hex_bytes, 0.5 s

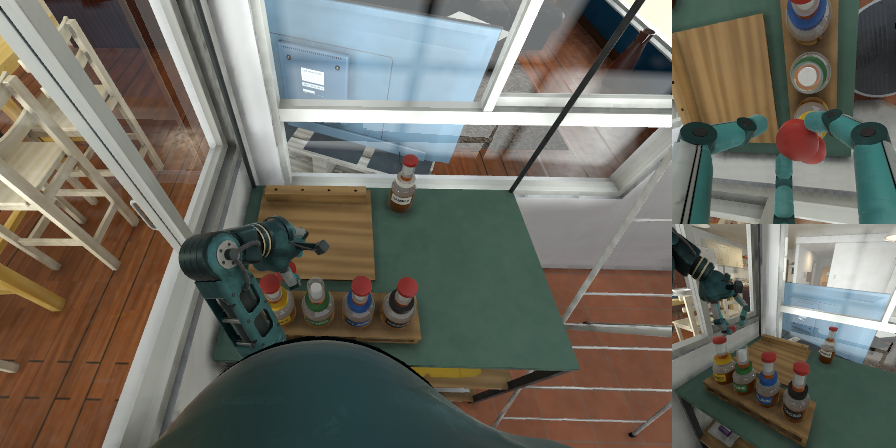R -96 597 317, 14 97 19, -60 24 -76, 44, tips 0 -27 151, 28 16 152, -28 16 152. Base. Head -8 55. Camera 880, 0 82 57, 100 0 0

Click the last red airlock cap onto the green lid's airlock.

A4B86B88880F7F57EECC8800800800800800800800800800800800800800800
